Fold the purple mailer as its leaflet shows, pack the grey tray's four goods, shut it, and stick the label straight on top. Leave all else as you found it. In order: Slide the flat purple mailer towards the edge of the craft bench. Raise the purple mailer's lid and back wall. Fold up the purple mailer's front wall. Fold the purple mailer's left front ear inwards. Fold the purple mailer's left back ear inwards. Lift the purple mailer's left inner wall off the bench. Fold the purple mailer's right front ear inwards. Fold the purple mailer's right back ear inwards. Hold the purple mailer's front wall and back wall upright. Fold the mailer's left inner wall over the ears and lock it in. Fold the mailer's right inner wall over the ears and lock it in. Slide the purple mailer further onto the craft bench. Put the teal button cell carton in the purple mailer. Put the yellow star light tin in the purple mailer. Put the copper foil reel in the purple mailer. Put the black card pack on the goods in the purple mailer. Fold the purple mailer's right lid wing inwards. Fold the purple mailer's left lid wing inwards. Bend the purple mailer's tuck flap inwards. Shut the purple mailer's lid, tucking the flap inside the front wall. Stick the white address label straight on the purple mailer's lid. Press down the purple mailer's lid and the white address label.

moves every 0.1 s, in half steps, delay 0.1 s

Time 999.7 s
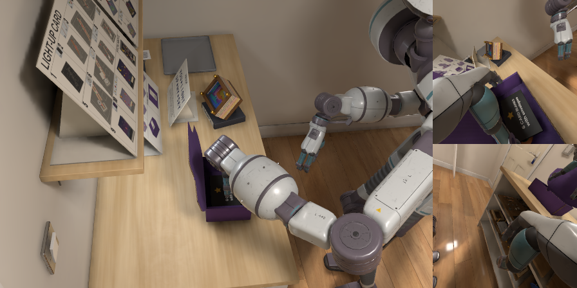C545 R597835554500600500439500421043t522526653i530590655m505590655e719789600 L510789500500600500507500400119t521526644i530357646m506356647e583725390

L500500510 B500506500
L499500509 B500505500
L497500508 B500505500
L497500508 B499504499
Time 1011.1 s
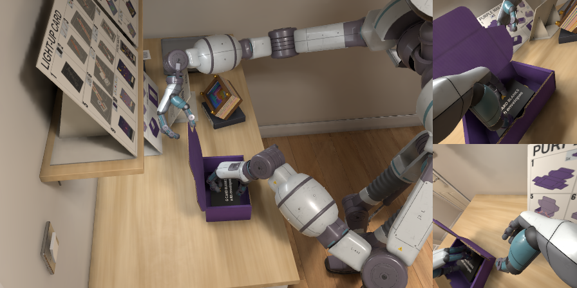C545 R472782548557559443418543463052t522522653i530594655m505594655e568744631 L514805497496600507594506467053t521478653i530405655m506405654e618780403

hold
hold
R495508476500502497500 L500528500
R495518452498504496500
R495526432498506496500
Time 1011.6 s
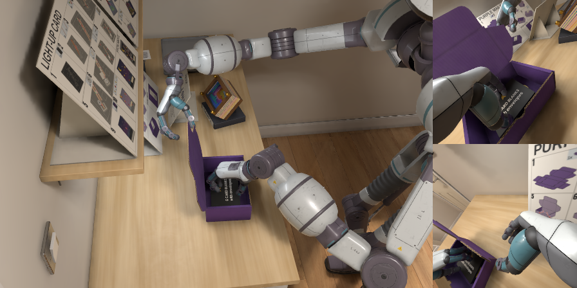C545 R472783546557558442418544463052t522522653i530594655m505594655e568744630 L514805497496600507594506467052t520478653i530406655m506405654e617780403

R497526433498506496500 Lt502500501m499501501
R513514452498504503500
R534502478498502513500e532516538
R543490499496500526500e552514565 Li499501499
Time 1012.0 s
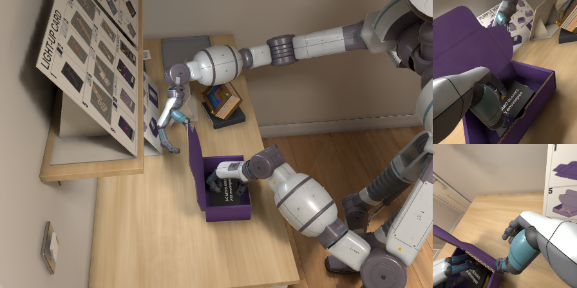C545 R474787534555558440417543465052t522522653i530594655m505594655e567748625 L513805497497600507594506467052t521478653i530406655m505406655e617780403

R546486504495498534500
R549490504495498531500 L500526500
R554500500496500522500t499498501 Li501499500
R556508494495502516500 Lt502500500i501499501m501500500
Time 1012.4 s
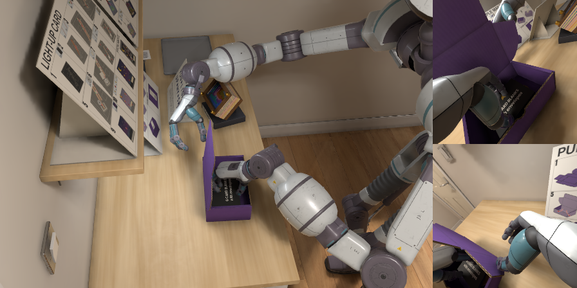C545 R483785534542567439410524464049t521524653i530594655m505594655e578751638 L513804497496600507594506466051t521478654i529407654m505406655e617780403

R555510488495504514500t500496501 L501528498
R546504474489508515500t501494501 Lm501499499
R533494462485512517500t501493501
R517486453481514516500t502494501 Lm500498500
